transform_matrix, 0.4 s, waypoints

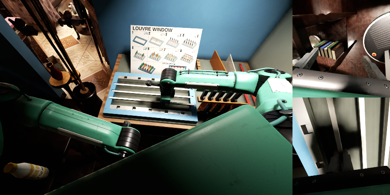R 468 -288 47, 3 0 -100, 87 -49 3, 10. L 299 65 90, 16 46 -87, -66 -61 -44, 110. Base. Head -24 55. Camera 122 -31 712, 52 -22 -83, -40 -92 0
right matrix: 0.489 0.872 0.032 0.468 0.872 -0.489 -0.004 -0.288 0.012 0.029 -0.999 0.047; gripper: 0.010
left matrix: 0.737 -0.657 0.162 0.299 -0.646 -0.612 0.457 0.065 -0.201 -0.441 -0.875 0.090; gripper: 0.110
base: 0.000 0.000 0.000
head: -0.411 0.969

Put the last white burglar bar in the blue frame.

right matrix: 0.490 0.872 0.009 0.468 0.872 -0.490 0.013 -0.289 0.016 0.002 -1.000 0.041; gripper: 0.000
left matrix: 0.737 -0.656 0.163 0.298 -0.646 -0.612 0.457 0.065 -0.200 -0.442 -0.875 0.090
head: -0.412 0.968
